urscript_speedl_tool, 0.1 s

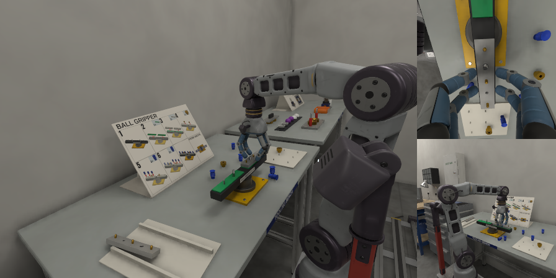R 147 324 773, -2 100 1, -79 -2 62, 32, tips 19 -24 146, 18 24 145, -18 24 145, -18 -24 146. Base. Camera 424, -2 30 95, 100 8 0

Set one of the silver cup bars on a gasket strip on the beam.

speedl(in_tool([0.095, 0.012, -0.111, -0.16, 0.20, 0.63]), a=5)
rq_move(159)
set_thumb([0.000, 0.000, 0.000])
set_index([0.000, 0.000, 0.000])
set_middle([0.000, 0.000, 0.000])
set_ring([0.000, 0.000, 0.000])
set_base([0.000, 0.000, 0.00])
